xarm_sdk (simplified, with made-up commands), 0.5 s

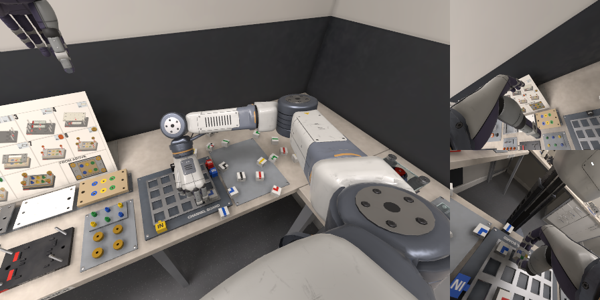R 409 -171 923, 0 0 -100, -96 28 0, 24, tips 15 27 125, 23 67 126, 6 66 126, -10 42 58, -22 42 52. L 625 -30 1294, 0 0 -100, -100 0 0, 96, tips 15 12 123, 21 -106 124, 4 -106 125, -13 -107 122, -28 -104 102. Base. Camera 114 -48 1430, 56 -43 -71, -61 -79 0
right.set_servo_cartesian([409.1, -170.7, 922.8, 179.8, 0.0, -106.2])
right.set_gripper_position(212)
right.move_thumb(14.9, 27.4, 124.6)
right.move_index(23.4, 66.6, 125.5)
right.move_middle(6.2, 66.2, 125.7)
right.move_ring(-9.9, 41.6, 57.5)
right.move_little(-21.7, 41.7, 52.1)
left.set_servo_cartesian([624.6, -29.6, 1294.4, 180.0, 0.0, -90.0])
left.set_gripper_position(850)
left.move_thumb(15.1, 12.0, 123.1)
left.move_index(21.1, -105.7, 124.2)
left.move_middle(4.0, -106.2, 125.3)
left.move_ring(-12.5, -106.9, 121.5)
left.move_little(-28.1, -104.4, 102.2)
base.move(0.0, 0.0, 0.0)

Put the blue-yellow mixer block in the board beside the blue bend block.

right.set_servo_cartesian([407.6, -169.2, 916.8, 179.9, -0.1, -103.5])
right.set_gripper_position(82)
right.move_thumb(16.0, 36.6, 122.7)
right.move_index(22.9, 62.3, 124.6)
right.move_middle(6.2, 61.7, 124.3)
right.move_ring(-10.4, 41.1, 58.2)
right.move_little(-21.4, 41.7, 51.9)
left.set_servo_cartesian([624.3, -30.3, 1294.6, 180.0, 0.0, -90.0])
base.move(0.0, 0.1, 0.0)
